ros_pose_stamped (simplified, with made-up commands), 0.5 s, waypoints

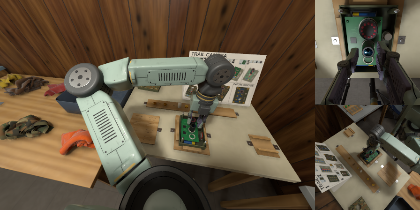R 537 -112 100, 0 0 -100, -3 -100 0, 32. Base. Camera 236 12 489, 69 10 -71, 15 -99 0
pose: {position: {x: 0.5367, y: -0.1120, z: 0.1002}, orientation: {x: -1.000, y: 0.016, z: -0.001, w: 0.001}}
gripper: {position: 0.0323}
base: {forward: 0.0000, left: 0.0000, turn_left: 0.000}

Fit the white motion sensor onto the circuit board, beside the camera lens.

pose: {position: {x: 0.6429, y: -0.0768, z: 0.1153}, orientation: {x: -1.000, y: 0.016, z: 0.000, w: 0.001}}
gripper: {position: 0.0293}
